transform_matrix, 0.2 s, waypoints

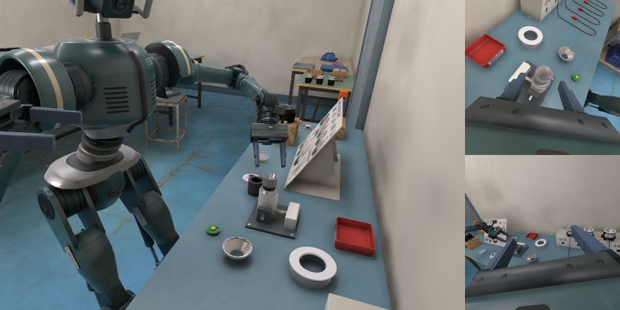R 336 -337 401, 77 63 -7, 63 -77 5, 110. L 450 203 170, 41 -61 -68, -83 -56 -1, 66. Base. Camera 763 -585 566, -45 79 -41, 86 51 5
right matrix: 0.025 0.633 0.774 0.336 0.079 -0.773 0.630 -0.337 0.997 0.045 -0.070 0.401; gripper: 0.110
left matrix: 0.375 -0.831 0.412 0.450 -0.567 -0.557 -0.607 0.203 0.733 -0.006 -0.680 0.170; gripper: 0.066
base: 0.000 0.000 0.000

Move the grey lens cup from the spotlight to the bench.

left matrix: 0.382 -0.831 0.406 0.453 -0.566 -0.557 -0.608 0.195 0.731 0.002 -0.683 0.161; gripper: 0.055
